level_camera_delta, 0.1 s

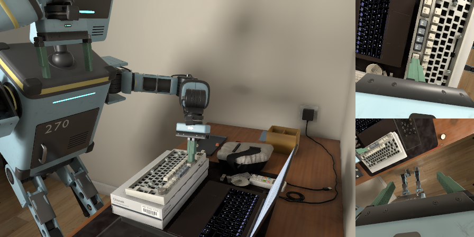R -281 103 737, 1 100 0, -61 0 -79, 110. L 36 448 915, -9 95 -30, -89 6 45, 0. Base. Camera 1319, -1 31 95, 100 2 0

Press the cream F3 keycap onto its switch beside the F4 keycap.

R500500500 L500512499500500500500 B500500500
